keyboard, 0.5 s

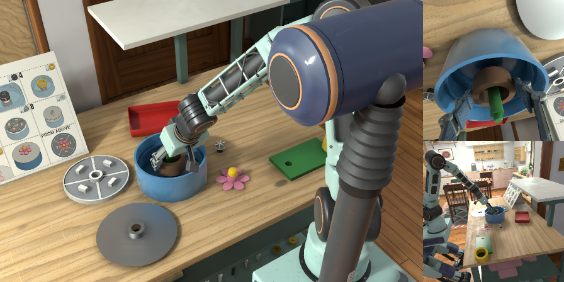R -114 854 946, -28 85 44, -85 0 -53, 79. Camera 932, -1 64 76, 100 1 0

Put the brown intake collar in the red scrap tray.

> a1 r78 x9
